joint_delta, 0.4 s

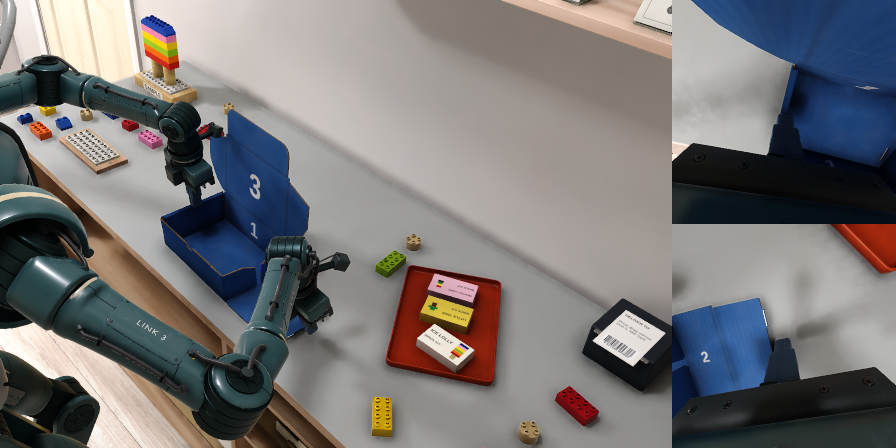R joints 43 58 -57 105 58 -75 44, 474 -296 29, 26 3 -97, -3 -100 -4, 0. L joints 78 25 -89 92 70 -89 66, 495 96 86, 13 10 -99, -2 -99 -11, 0. Torso joints 396. Base. Camera -123 -966 954, 55 57 -61, 73 -68 3

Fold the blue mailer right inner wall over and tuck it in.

R489493495487490516495500 L495500496495495507498500 B500500500
